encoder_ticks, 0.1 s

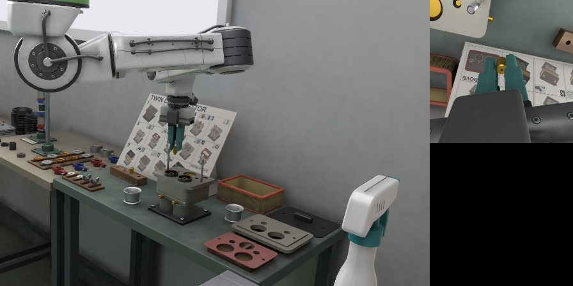R joints 32 97 -103 114 91 -75 -123, 814 137 964, 0 0 -100, -41 91 0, 13. Torso joints 433. Base. Camera -104 -782 1306, 75 62 -24, 65 -75 8
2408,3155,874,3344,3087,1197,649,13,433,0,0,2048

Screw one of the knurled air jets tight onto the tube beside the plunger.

2497,3170,881,3399,3093,1197,518,8,434,0,0,2048
